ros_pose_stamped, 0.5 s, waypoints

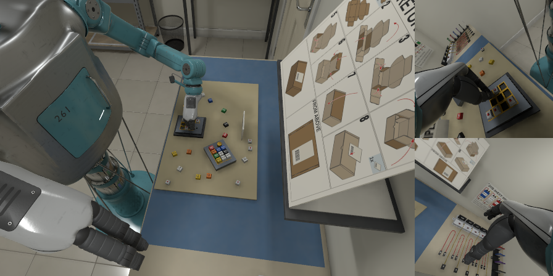R 472 -288 529, 0 0 -100, 100 0 0, 96, tips 15 -12 123, 21 106 124, 4 106 125. L 358 217 45, 0 0 -100, -26 97 0, 0, tips 15 -39 124, 17 -52 126, 7 -44 72. Base. Camera 628 -307 818, -20 52 -83, 95 32 -3
right_pose: {position: {x: 0.4719, y: -0.2877, z: 0.5288}, orientation: {x: -0.707, y: -0.707, z: 0.000, w: 0.001}}
right_gripper: {position: 0.0960}
right_thumb: {thumb_x: 0.0150, thumb_y: -0.0120, thumb_z: 0.1231}
right_index: {index_x: 0.0212, index_y: 0.1056, index_z: 0.1243}
right_middle: {middle_x: 0.0040, middle_y: 0.1063, middle_z: 0.1253}
left_pose: {position: {x: 0.3578, y: 0.2173, z: 0.0454}, orientation: {x: -0.131, y: 0.991, z: 0.001, w: 0.000}}
left_gripper: {position: 0.0000}
left_thumb: {thumb_x: 0.0149, thumb_y: -0.0392, thumb_z: 0.1244}
left_index: {index_x: 0.0166, index_y: -0.0518, index_z: 0.1257}
left_middle: {middle_x: 0.0066, middle_y: -0.0436, middle_z: 0.0717}
base: {forward: 0.0000, left: 0.0000, turn_left: 0.000}

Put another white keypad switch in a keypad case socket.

right_pose: {position: {x: 0.4721, y: -0.2873, z: 0.5292}, orientation: {x: -0.707, y: -0.707, z: 0.000, w: 0.001}}
left_pose: {position: {x: 0.3225, y: 0.2809, z: 0.0631}, orientation: {x: -0.143, y: 0.990, z: 0.001, w: 0.000}}
left_gripper: {position: 0.0127}
left_thumb: {thumb_x: 0.0148, thumb_y: -0.0248, thumb_z: 0.1245}
left_index: {index_x: 0.0149, index_y: -0.0688, index_z: 0.1262}
left_middle: {middle_x: 0.0066, middle_y: -0.0437, middle_z: 0.0738}
